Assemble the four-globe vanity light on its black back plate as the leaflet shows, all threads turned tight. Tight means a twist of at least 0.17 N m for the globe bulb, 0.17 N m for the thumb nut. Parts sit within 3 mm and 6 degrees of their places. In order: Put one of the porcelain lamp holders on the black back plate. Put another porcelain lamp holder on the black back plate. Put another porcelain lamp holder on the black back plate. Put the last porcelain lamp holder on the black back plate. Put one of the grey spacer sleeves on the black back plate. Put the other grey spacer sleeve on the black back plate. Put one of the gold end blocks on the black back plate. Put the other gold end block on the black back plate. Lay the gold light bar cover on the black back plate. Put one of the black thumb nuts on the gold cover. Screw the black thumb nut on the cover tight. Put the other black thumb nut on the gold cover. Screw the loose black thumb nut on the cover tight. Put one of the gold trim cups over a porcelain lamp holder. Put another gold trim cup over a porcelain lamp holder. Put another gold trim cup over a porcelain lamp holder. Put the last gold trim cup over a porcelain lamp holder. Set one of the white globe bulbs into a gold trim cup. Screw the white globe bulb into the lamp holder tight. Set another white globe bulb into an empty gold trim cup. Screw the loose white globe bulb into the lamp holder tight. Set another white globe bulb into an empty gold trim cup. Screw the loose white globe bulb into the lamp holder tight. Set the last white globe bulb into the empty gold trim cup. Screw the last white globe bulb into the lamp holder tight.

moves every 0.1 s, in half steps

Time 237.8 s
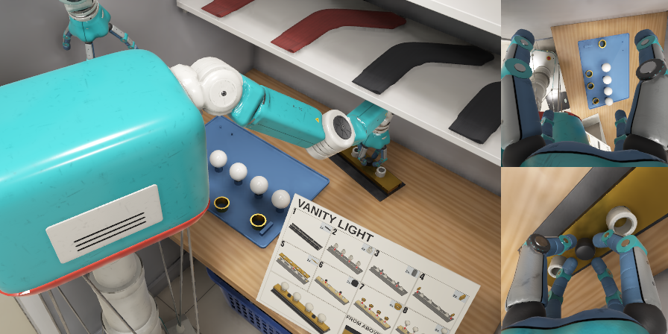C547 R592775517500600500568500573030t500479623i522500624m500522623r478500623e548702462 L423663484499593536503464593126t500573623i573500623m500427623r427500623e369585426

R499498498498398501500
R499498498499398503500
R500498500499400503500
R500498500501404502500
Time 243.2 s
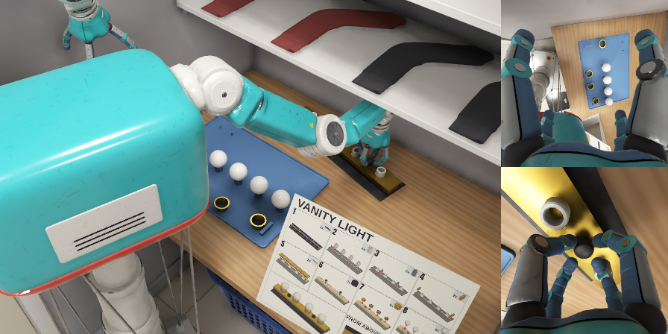C547 R592775517500600499582500443029t500479623i522500623m500521623r479500623e545706464 L422663484499593536503464593126t500573623i573500623m500427623r427500623e369584426

R502498499501400502500
R502496499501400502500
R500496500499398503500
R499498498499400503500
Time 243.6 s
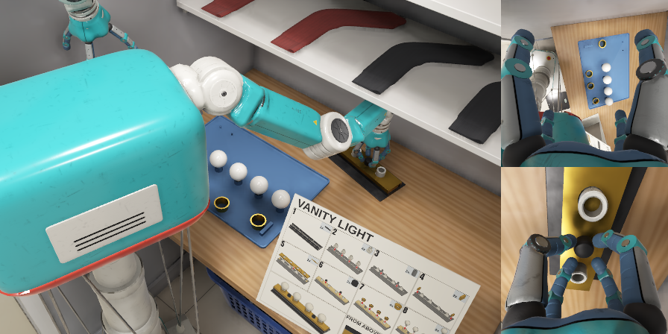C547 R592775517500600500599500516030t500479623i522500623m500522623r478500623e547704462 L422663484499593536503464593126t500573623i573500623m500427623r427500623e369584426

R499498498499398503500
R500498500499400503500
R500498500499400503500
R500498500498400501500
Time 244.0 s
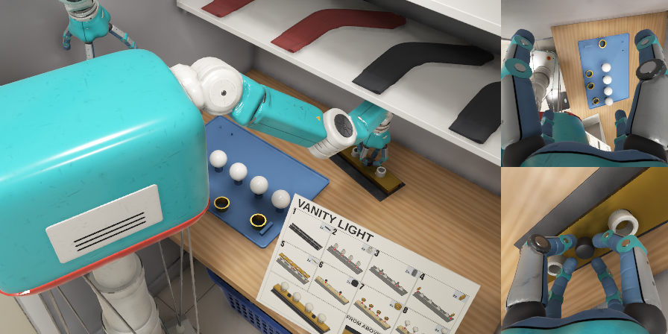C547 R592775517499600500561500579030t500479623i522500623m500522623r478500623e549701462 L422663484499593536503464593126t500573623i573500623m500427623r427500623e369584426

R500496500498398501500
R500498500499400503500
R499500498499404503500
R501502497501428502500
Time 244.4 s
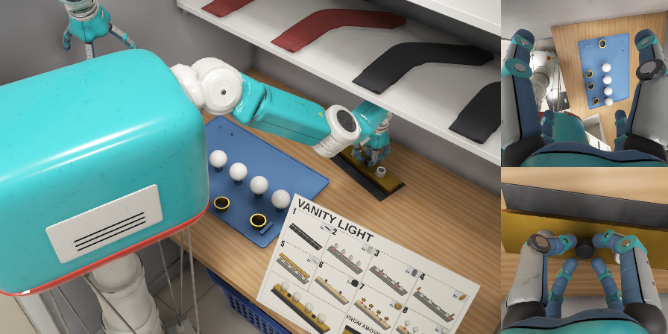C547 R591775517500600500491500600030t500479623i522500623m500522623r478500623e550699461 L423663484499593536503464593126t500573623i573500623m500427623r427500623e369584426

R500504500500456500500
R500502500500478500500
hold
hold
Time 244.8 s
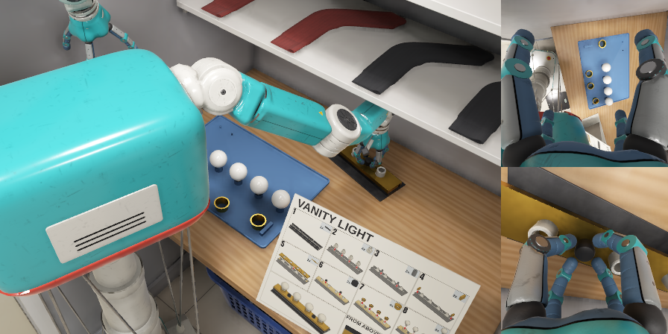C547 R591776517500600500470500595030t500479623i522500623m500522623r478500623e551699461 L422663484499593536503464593126t500573623i573500623m500427623r427500623e369584426

hold
hold
R500500500
R499500498
hold
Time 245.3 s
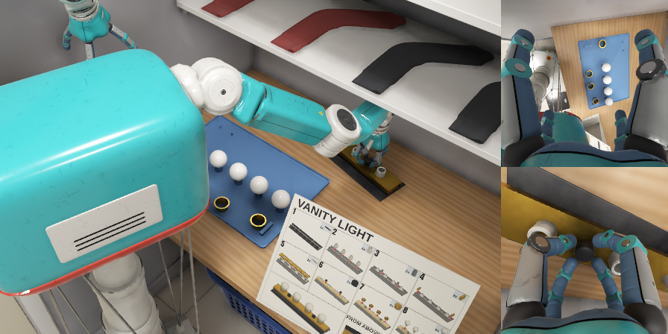C547 R591776517500600500470500595030t500479623i522500623m500522623r478500623e551699461 L422663484499593536503464593126t500573623i573500623m500427623r427500623e369584426

hold
R502498499
hold
R501498502500502500500t500505500i495500500m500495500r505500500
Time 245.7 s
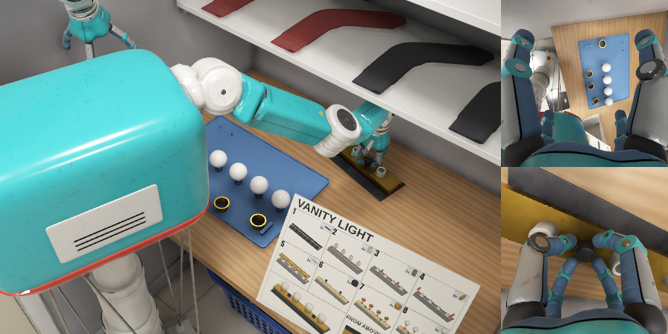C547 R592776517500600500470500595029t500479623i522500623m500521623r479500623e551699461 L423663484499593536503464593126t500573623i573500623m500427623r427500623e369584426

R499500503500506500500
R498500501500514500500t500505500i495500500r505500500
R500500500500526500500t500503500i494500500m500495500r506500500
R500500500500550500500t500501499i498500499m500498499r502500499
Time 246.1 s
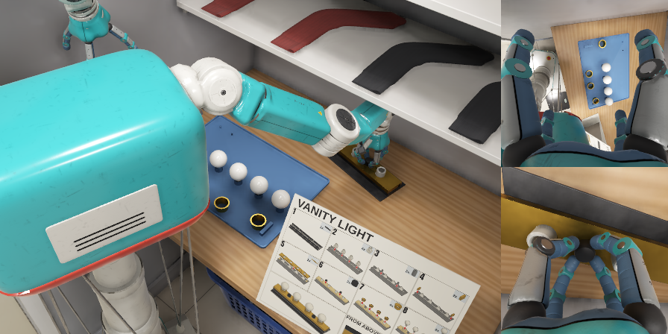C547 R592776517499600500486500599022t500483624i518500624m500518624r483500624e550699462 L422663484499593536503464593126t500573623i573500623m500427623r427500623e369584426

R500500500501576497500t500506497i491500496m500492496r508500496
R500500500501594497500t500510495i485500492m500486493r514500492
R500498500502600499500t500512494i483500491m500483491r517500491
R500498500502600499500m500484492
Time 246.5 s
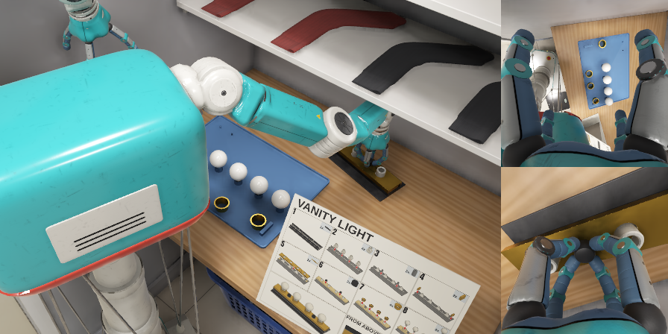C547 R592777517499600500553500585020t500484623i517500623m500517623r484500623e549701462 L423663484499593536503464593126t500573623i573500623m500427623r427500623e369584426

R500498500501600497500
R503496501501600497500
R503496501501600497500
R503496501501602497500
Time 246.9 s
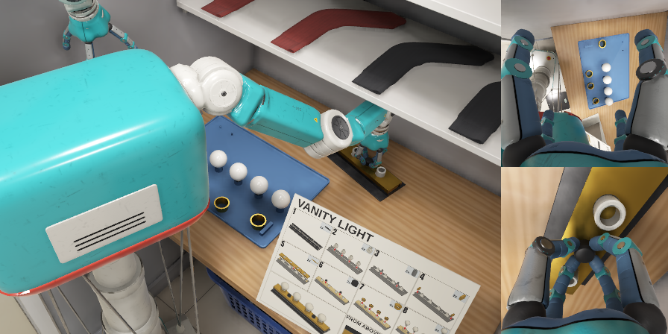C547 R592777517500600500597500525019t500484623i517500623m500516623r484500623e547703463 L422663484499593536503464593126t500573623i573500623m500427623r427500623e369584426

R503496501501600497500
R503496501501600497500
R503496501501602497500
R503496501501602497500
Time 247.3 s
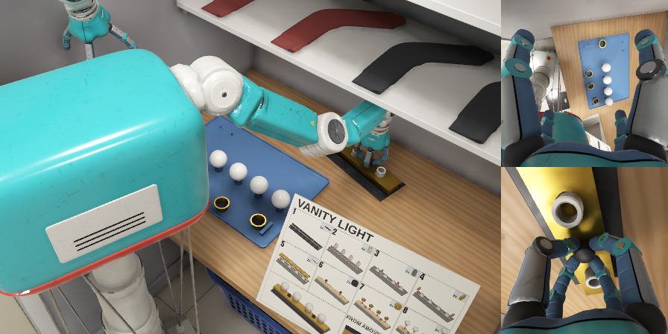C547 R592777518500600500588500452019t500484623i517500623m500516623r484500623e545705465 L422663484499593536503464593126t500573623i573500623m500427623r427500623e369584426

R503496501501600497500
R503496501501600497500
R503496501501600497500
R503496501501600497500
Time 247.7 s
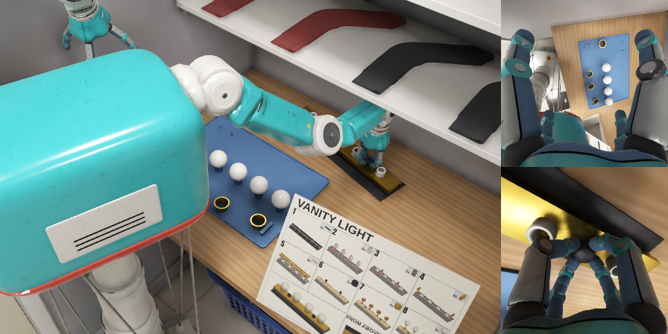C547 R592776518499600500531500405019t500484623i517500623m500517623r484500623e543708466 L422663484499593536503464593126t500573623i573500623m500427623r427500623e369584426

R503496501501600497500
R503496501501598497500
R503496501498600497500
R503496501499578498500
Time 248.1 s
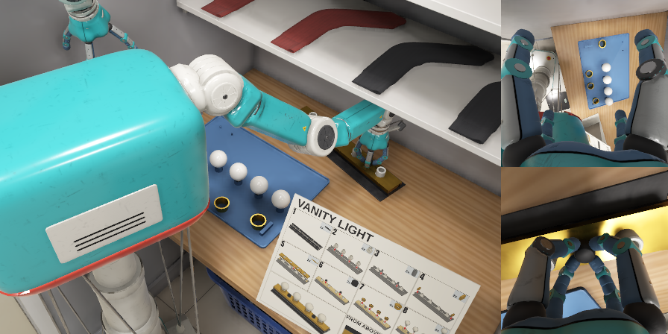C547 R592776518499600500459499409019t500484623i517500623m500517623r484500623e540709469 L422663484499593536503464593126t500573623i573500623m500427623r427500623e369584426

R503496501499538498500
hold
hold
R502494499502496499500t500508496i488500494m500488494r512500494
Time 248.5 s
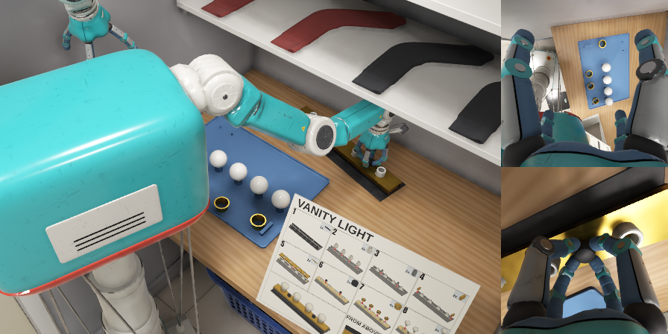C547 R592776518499600500451499413019t500484622i517500623m500517623r484500623e540710470 L422663484499593536503464593126t500573623i573500623m500427623r427500623e369584426

R502492499502486499500t500503499i496500498m500496498r504500498
R503490501500452500500t500499500i501500500m500501500r499500500
R503488501498416501500t500498500i502500500m500502500r498500500
R502490499501402502500t500497500i503500500m500503500r497500500
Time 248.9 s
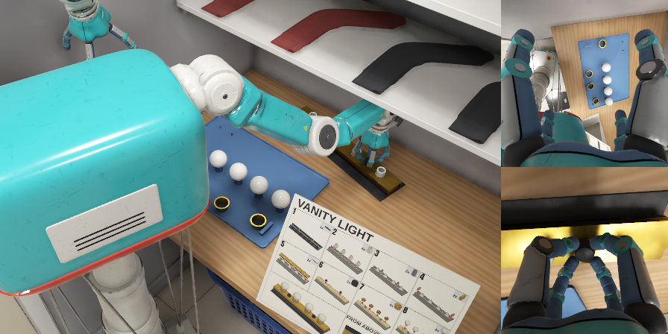C547 R592775518500600500494500400024t500482623i518500623m500519623r481500623e541709468 L422663484499593536503464593126t500573623i573500623m500427623r427500623e369584426

R501494497501400502500
R501496497499400503500t500498500
R501496497499400503500r499500500
R499498498499400503500t500499500i501500500r499500500
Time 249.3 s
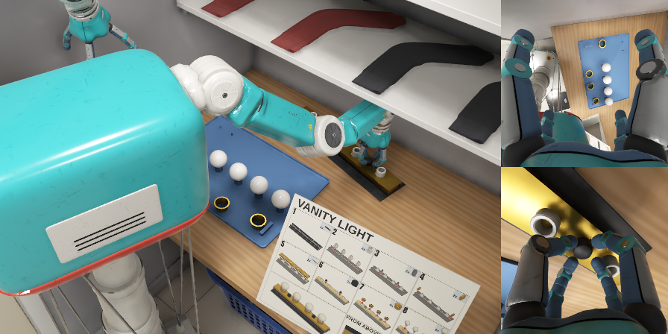C547 R592775518500600500564500423028t500480623i520500623m500521623r480500623e543707465 L423663484499593536503464593126t500573623i573500623m500427623r427500623e369584426

R499498498499400503500t500499500i501500500m500501500r499500500
R499498498499400503500t500499500
R501498497499400503500i501500500
R502498499499398503500
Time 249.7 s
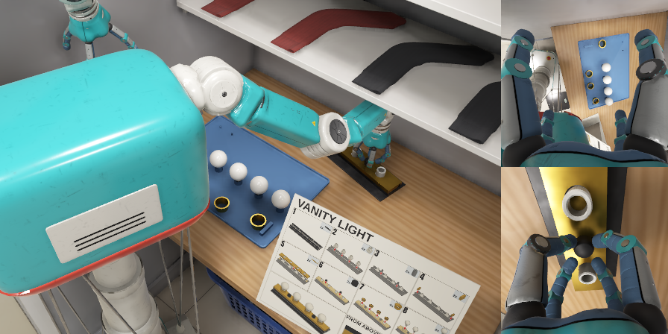C547 R592775517500600500599500488029t500479623i521500623m500522623r479500623e546705463 L423663484499593536503464593126t500573623i573500623m500427623r427500623e369584426

R500498500501400502500
R499498498499398503500
R500498500499400503500
R500496500499400503500
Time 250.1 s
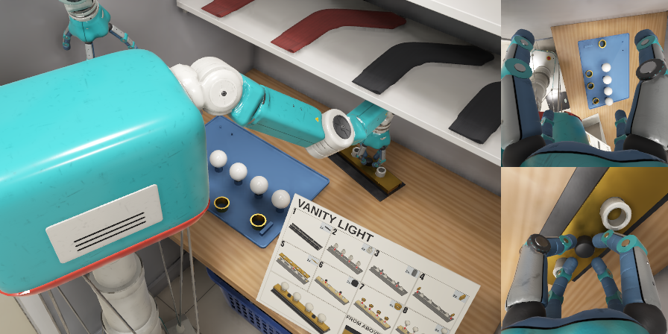C547 R592775517500600500580500560029t500479623i522500623m500522623r479500623e548702462 L423663484499593536503464593126t500573623i573500623m500427623r427500623e369584426

R499498498499400503500
R500498500501400502500
R500498500501398502500
R500498500498400501500
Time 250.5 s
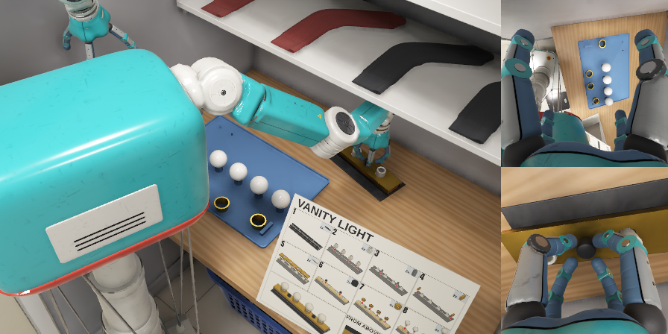C547 R592775517500600500517500599029t500479623i522500623m500522623r479500623e550700461 L423663484499593536503464593126t500573623i573500623m500427623r427500623e369584426

R500498500498404501500
R500502500499428503500
R500506500501456502500
R500504500500480500500
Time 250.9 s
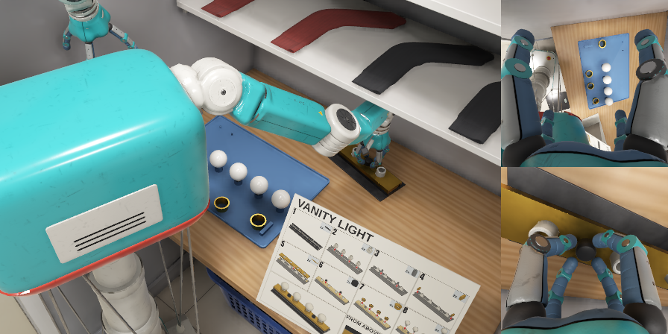C547 R592776517500600500471500596029t500479623i522500623m500522623r479500623e550699462 L423663484499593536503464593126t500573623i573500623m500427623r427500623e369584426

hold
hold
R497498499500504500500t500503500i496500500m500496500r504500500
R496500500500508500500t500504500i495500500m500495500r505500500
